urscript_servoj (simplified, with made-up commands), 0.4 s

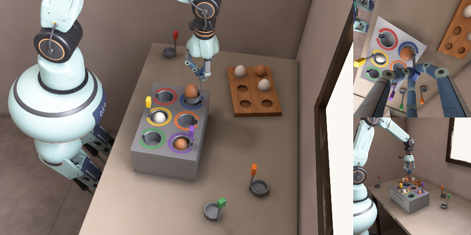R joints 5 10 108 1 57 0, 418 -33 249, -4 1 -100, 100 -9 -4, 11, tips 0 -4 144, 16 7 146, -17 8 145. Torso joints 279. Base. Camera 446 -960 1088, -7 66 -75, 99 10 -1
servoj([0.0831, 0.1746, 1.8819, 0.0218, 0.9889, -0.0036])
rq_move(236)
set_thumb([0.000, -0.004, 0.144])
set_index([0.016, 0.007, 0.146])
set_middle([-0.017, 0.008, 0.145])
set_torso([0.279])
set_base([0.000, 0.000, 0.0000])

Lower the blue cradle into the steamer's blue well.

servoj([0.0854, 0.1879, 1.8871, 0.0229, 0.9699, 0.0074])
rq_move(255)
set_thumb([0.000, 0.006, 0.138])
set_index([-0.004, -0.001, 0.135])
set_middle([0.003, 0.000, 0.135])
